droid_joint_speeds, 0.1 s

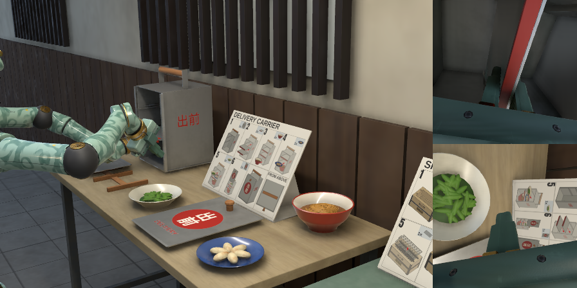R joints 99 58 -75 108 87 -76 -33, 643 -254 176, 66 20 -72, 69 21 69, 0. L joints 99 13 -123 57 -5 -70 68, 827 144 140, 98 1 21, -21 0 98, 14. Torso joints 206. Base. Camera -141 -1861 680, 51 82 -26, 84 -54 -3

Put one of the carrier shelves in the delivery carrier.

[0.00, 0.00, 0.00, 0.00, 0.00, 0.00, 0.00, 1.00, -0.09, -0.24, -0.05, -0.59, -0.14, 0.36, 0.07, 1.00, 0.000, 0.000, 0.000, 0.00]
